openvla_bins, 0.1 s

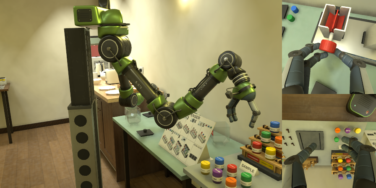R 391 104 998, 4 97 23, -51 -18 84, 65, tips 0 -41 145, 12 40 146, -12 40 146. L 221 136 2111, 43 68 60, 59 29 -75, 21, tips 0 20 144, 12 -28 146, -12 -9 143. Base. Camera 1494, -4 -98 -22

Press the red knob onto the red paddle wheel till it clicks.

128 128 128 128 128 128 131 128 128 128 128 128 128 128 128 128 131 127 130 128 128 128 13 128 128 128 128 128 128 128 127 129 128 128 128
